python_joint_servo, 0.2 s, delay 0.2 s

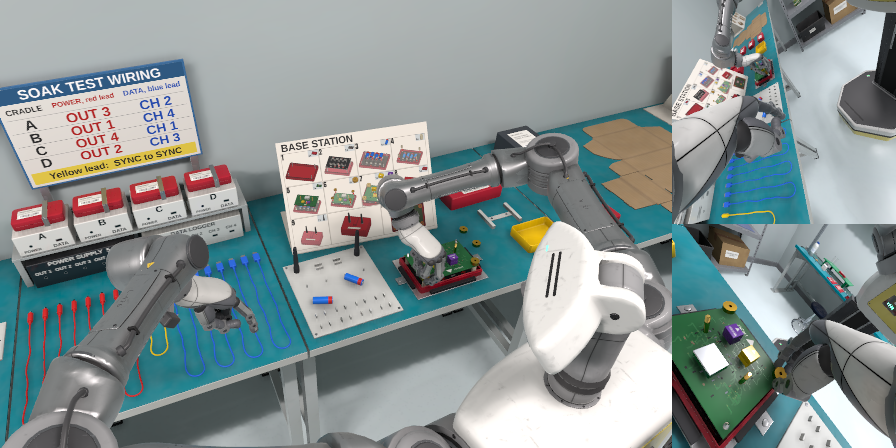R joints 87 51 -88 97 124 -99 -132, 552 -216 53, 0 2 -100, -98 -21 0, 14, tips 16 34 134, 26 65 136, 7 63 135, -11 47 60. L joints 114 91 -103 118 134 -63 -49, 512 323 231, 0 14 -99, -6 99 14, 0, tips 27 -85 102, 31 -119 131, 6 -44 70, -11 -41 63. Torso joints 625. Base. Camera -113 455 998, 65 -40 -65, -54 -84 -1
right.servo_j([1.515, 0.891, -1.538, 1.695, 2.158, -1.725, -2.300])
right.gripper.move(0.014)
right.move_thumb(0.016, 0.034, 0.134)
right.move_index(0.026, 0.065, 0.136)
right.move_middle(0.007, 0.063, 0.135)
right.move_ring(-0.011, 0.047, 0.060)
left.servo_j([1.995, 1.590, -1.801, 2.051, 2.336, -1.106, -0.857])
left.gripper.move(0.000)
left.move_thumb(0.027, -0.085, 0.102)
left.move_index(0.031, -0.119, 0.131)
left.move_middle(0.006, -0.044, 0.070)
left.move_ring(-0.011, -0.041, 0.063)
torso.move(0.625)
base.move(0.000, 0.000, 0.000)

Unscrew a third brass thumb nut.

right.servo_j([1.533, 0.857, -1.561, 1.758, 2.044, -1.800, -2.491])
right.gripper.move(0.001)
right.move_thumb(0.015, 0.047, 0.131)
right.move_index(0.024, 0.055, 0.132)
right.move_middle(0.007, 0.056, 0.132)
left.servo_j([1.995, 1.590, -1.801, 2.050, 2.338, -1.107, -0.858])
left.move_thumb(0.027, -0.085, 0.103)
left.move_middle(0.006, -0.043, 0.070)
left.move_ring(-0.010, -0.040, 0.064)
base.move(0.000, 0.000, 0.001)
